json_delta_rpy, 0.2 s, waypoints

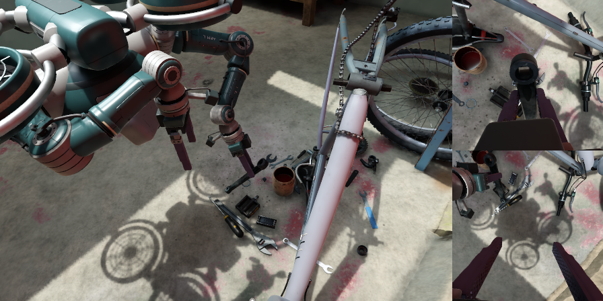R 292 37 592, 0 1 -100, 67 -74 -1, 80. L 306 231 334, 39 6 -92, 62 -75 22, 27. Camera 729 -195 1095, -53 42 -73, 71 70 -12

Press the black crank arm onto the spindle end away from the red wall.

{"right": {"position": {"x": 0.2, "y": 0.2, "z": 0.2}}, "left": {"position": {"x": 29.2, "y": 31.6, "z": 37.1}, "rotation": {"roll": 5.8, "pitch": -7.1, "yaw": -2.4}, "grip": 0.01}}
